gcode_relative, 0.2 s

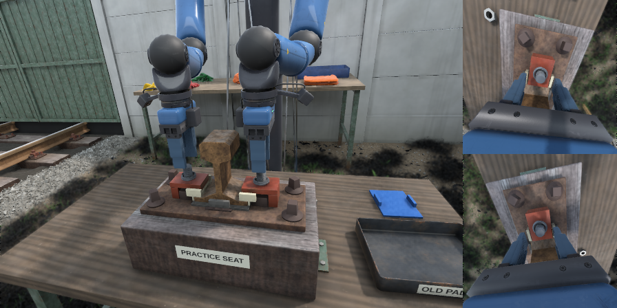R 576 -75 246, 0 1 -100, -100 -2 0, 54. L 571 102 246, 0 0 -100, 100 2 0, 54. Base. Camera 1072 192 486, -87 -27 -40, -27 96 -7

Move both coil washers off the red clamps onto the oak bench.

T1 G91 G1 X-0.2 Y-0.9 Z-6.9 A-0.5 B0.0 C0.0 S53.5
T2 G91 G1 X0.6 Y0.0 Z-7.0 A0.0 B-0.2 C0.0 S53.5
